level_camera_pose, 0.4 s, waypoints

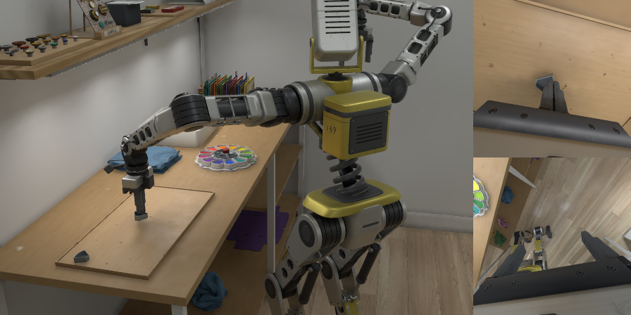R 424 434 2085, 0 100 0, 88 0 47, 110. L -304 757 1545, 0 100 0, 31 0 95, 1. Base. Camera 1588, -1 36 93, 100 2 0
R606609771500600500588500547110 L424689636500600500531500595001 B500500500

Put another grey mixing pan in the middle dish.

L432679651500600500541500591000
